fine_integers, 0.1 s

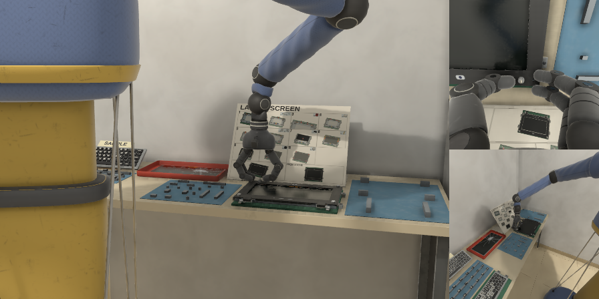R 613 -595 17, 1 0 -100, 43 90 0, 30, tips 0 -27 159, 15 26 160, -15 25 160. Base. Camera -1107 -268 442, 98 -12 -18, -12 -99 0
61315,-59527,1666,6837,30596,31,3038,0,-2749,15885,1517,2568,15972,-1517,2510,15991,0,0,0

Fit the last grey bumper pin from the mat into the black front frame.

61479,-59061,1574,6839,30606,18,3048,0,-2722,15878,1517,2578,15964,-1517,2517,15954,-3,-2,-2
